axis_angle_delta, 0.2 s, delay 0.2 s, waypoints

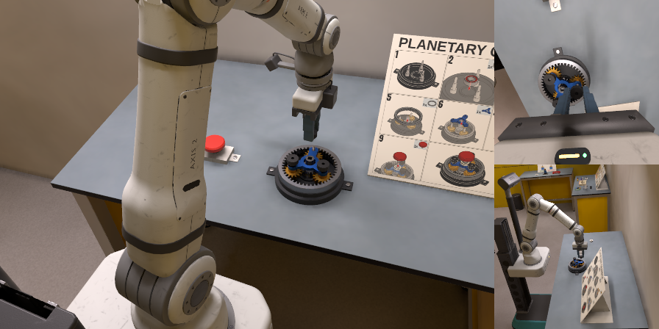R 499 -82 110, 0 0 -100, 100 -3 0, 23. Camera -187 -273 710, 64 33 -70, 39 -92 -7

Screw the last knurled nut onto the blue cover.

position: 0.0 -0.6 -1.1; rotation: -0.13 -0.07 0.99 1.7; gripper: 1.3
